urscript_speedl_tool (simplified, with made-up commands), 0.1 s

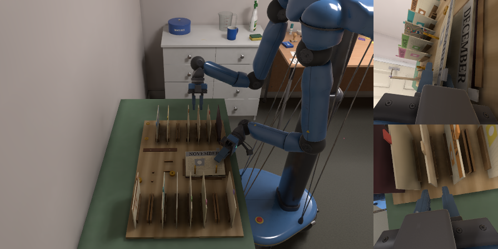R 56 873 1248, 0 85 -53, -100 -1 -1, 26. L 136 922 917, -63 24 -74, 0 95 31, 15. Base. Camera 973, 0 62 79, 100 0 0

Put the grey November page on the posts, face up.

right: speedl(in_tool([0.000, 0.000, 0.000, 0.00, 0.00, 0.00]), a=5)
right: rq_move(183)
left: speedl(in_tool([-0.021, 0.000, -0.025, 0.00, 0.00, 0.00]), a=5)
left: rq_move(196)
set_base([0.000, 0.000, 0.00])
